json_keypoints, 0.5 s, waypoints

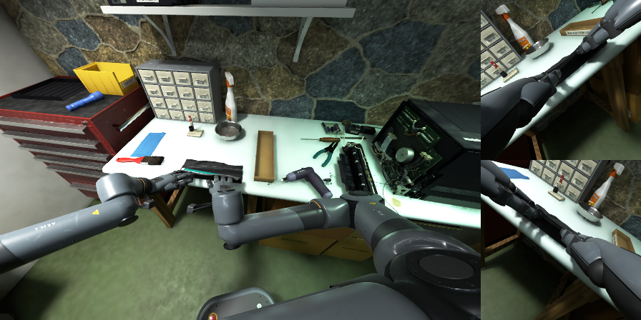R 445 4 822, 8 15 -99, 98 -17 5, 27, tips 58 103 74, 33 143 97, 6 150 106, -22 144 97. L 501 154 818, -3 -16 -99, -83 56 -6, 27, tips 58 -103 74, 33 -143 97, 6 -150 106, -22 -144 97. Base. Head -11 46. Camera 129 -16 1356, 68 -14 -72, -20 -98 0
{"right": {"points": [435.8, -14.9, 940.7, 421.9, 7.4, 821.3, 468.0, -0.4, 823.6], "thumb": [58.2, 103.1, 74.0], "index": [33.3, 142.8, 96.5], "middle": [5.6, 149.8, 105.5], "ring": [-21.9, 144.4, 96.7]}, "left": {"points": [504.7, 173.9, 936.6, 481.5, 167.4, 816.7, 520.2, 141.4, 819.8], "thumb": [57.8, -102.8, 74.4], "index": [33.3, -142.6, 96.7], "middle": [5.6, -149.5, 105.8], "ring": [-21.9, -144.2, 97.2]}, "base": [0.0, 0.0, 0.000], "head": [-0.199, 0.798]}

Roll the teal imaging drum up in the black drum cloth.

{"right": {"points": [493.2, -34.0, 969.0, 441.4, -7.7, 861.3, 486.4, -12.8, 848.7], "thumb": [58.3, 102.7, 74.0], "index": [33.2, 142.8, 96.5], "middle": [5.6, 153.2, 100.7], "ring": [-21.5, 144.5, 96.7]}, "left": {"points": [564.2, 148.2, 966.9, 509.7, 164.6, 858.8, 544.9, 138.4, 846.7], "thumb": [57.6, -102.8, 74.4], "index": [33.3, -142.7, 96.6], "middle": [5.6, -150.7, 103.7], "ring": [-21.4, -143.6, 97.9]}, "base": [-0.1, 0.0, 0.000]}
